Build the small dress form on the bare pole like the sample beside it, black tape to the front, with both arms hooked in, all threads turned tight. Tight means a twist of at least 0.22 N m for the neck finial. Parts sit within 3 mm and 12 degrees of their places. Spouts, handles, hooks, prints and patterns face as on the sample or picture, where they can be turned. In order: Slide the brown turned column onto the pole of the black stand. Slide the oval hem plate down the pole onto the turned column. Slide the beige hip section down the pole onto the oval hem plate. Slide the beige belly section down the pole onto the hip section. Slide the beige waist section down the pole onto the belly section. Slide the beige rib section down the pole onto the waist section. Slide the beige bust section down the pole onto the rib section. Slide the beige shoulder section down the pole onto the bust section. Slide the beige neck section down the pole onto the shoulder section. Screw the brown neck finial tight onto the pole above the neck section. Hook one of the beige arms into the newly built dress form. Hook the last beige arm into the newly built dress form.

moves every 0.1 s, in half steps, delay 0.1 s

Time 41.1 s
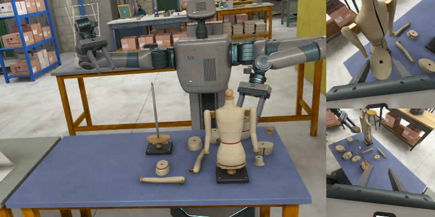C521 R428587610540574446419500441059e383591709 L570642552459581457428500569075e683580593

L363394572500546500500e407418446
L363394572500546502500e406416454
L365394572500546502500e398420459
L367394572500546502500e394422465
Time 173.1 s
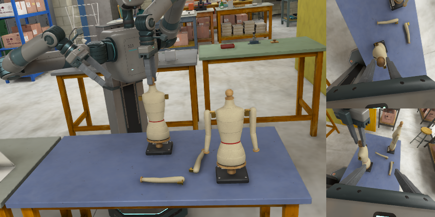C521 R435587566567574499498500400108e320570603 L479604600500600500470500405041e524504665

L500498503500548500500
L500498503499596498500
L500498503500634500500
L498498504500652500500
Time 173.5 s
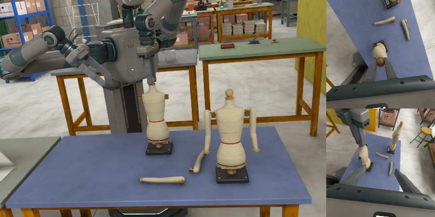C521 R435587566567574499498500400108e320570603 L479604600500600500452500412027e527506664

L498498504500660500500e549560472
L498498504500662500500
L500498506500662500500
L500498506500662500500
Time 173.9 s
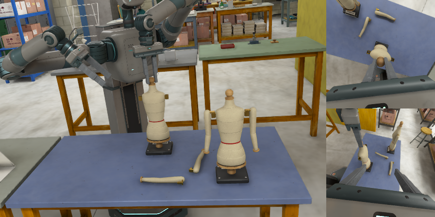C521 R435587566567574499498500400108e320570603 L479604600500600500402500478027e535515661

L500498506500662500500
L500498506500662500500e526558478
L501498507500662500500
L501498507500656500500
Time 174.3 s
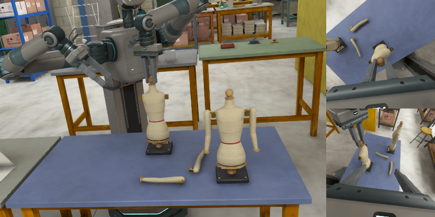C521 R435587566567574499498500400108e320570603 L479604600500600500421500561027e541524657

L501498507500630500500
L501498507500600500500
L501498504500476500500
hold
